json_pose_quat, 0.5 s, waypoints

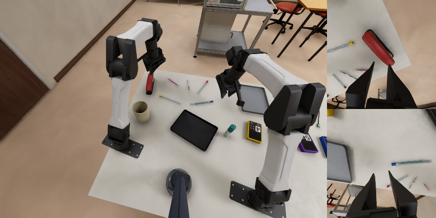R 469 -102 88, 26 8 -96, -57 82 -9, 36. L 469 341 112, 13 -4 -99, 57 82 4, 36. Camera -93 27 635, 54 22 -81, 37 -93 0
{"right": {"position": [0.469, -0.102, 0.088], "rotation": [0.136, -0.300, 0.944, -0.002], "gripper": 0.036}, "left": {"position": [0.469, 0.341, 0.112], "rotation": [0.069, 0.297, 0.952, 0.002], "gripper": 0.036}}

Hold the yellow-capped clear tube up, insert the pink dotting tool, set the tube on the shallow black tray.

{"right": {"position": [0.461, 0.079, 0.072], "rotation": [0.263, -0.516, 0.815, 0.035]}, "left": {"position": [0.515, 0.325, 0.116], "rotation": [0.110, 0.562, 0.820, 0.001]}}
